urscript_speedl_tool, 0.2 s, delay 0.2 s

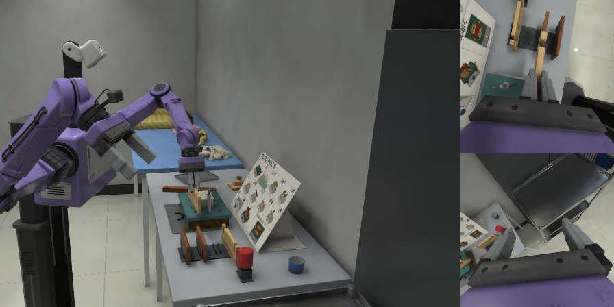R -189 281 877, 73 67 -13, -21 4 -98, 94. L -116 567 1484, 17 81 -56, -96 0 -29, 11. Base. Camera 1526, 1 27 96, 100 -3 0

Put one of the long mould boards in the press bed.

speedl(in_tool([0.000, 0.000, 0.000, 0.00, 0.00, 0.00]), a=5) # right
rq_move(0) # right
speedl(in_tool([-0.203, -0.035, -0.080, -0.03, 0.00, 0.04]), a=5) # left
rq_move(255) # left
set_base([0.000, 0.000, 0.00])
